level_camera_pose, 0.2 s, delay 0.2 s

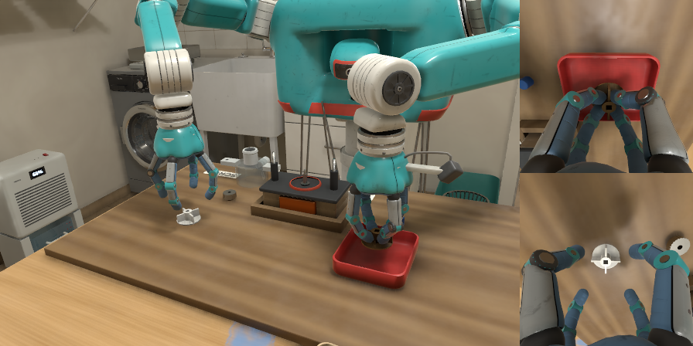R -155 313 685, -1 100 0, 98 1 -18, 71, tips 0 -41 123, 43 0 123, 0 43 123, -43 0 123. L 147 321 525, 1 100 1, 28 0 -96, 10, tips 0 13 121, 10 0 122, 0 -10 121, -13 0 123. Base. Camera 383, -3 38 92, 100 7 0
R461578421499600500598501482071t500500500i500500500m500500500r500500500 L537580381501600501528500404010t500500500i500500500m500500500r500500500 B500500500

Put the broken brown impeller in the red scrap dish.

R461578421499600500598501482036t500519500i481500500m500481500r519500500 L537587382501600501528500404000t499485491i477502484m496520487r529501477
